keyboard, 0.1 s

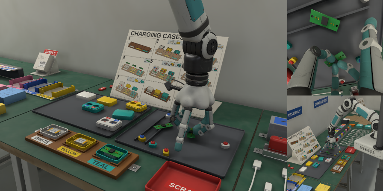R 145 348 641, 0 100 0, 98 0 -19, 11, tips 0 -13 133, 102 -33 138, 8 11 133, -8 11 133, -103 -33 137. Base. Camera 370, 1 35 94, 100 -2 0

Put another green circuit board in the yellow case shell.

> a8 r6 s1 q2 x4
